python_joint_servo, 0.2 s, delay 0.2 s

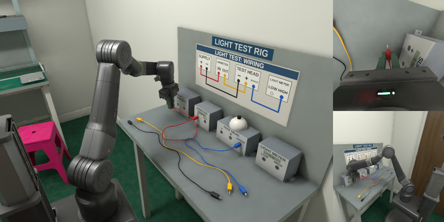R joints -39 41 67 -3 65 -69, 575 319 932, 12 4 -99, 94 32 13, 14. Torso joints 376. Base. Camera 16 -673 1537, 41 77 -49, 87 -49 -4
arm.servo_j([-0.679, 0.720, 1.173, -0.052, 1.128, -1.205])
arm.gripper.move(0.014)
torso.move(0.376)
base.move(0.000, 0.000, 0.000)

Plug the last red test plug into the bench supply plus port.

arm.servo_j([-0.697, 0.739, 1.101, -0.078, 1.243, -0.700])
arm.gripper.move(0.007)
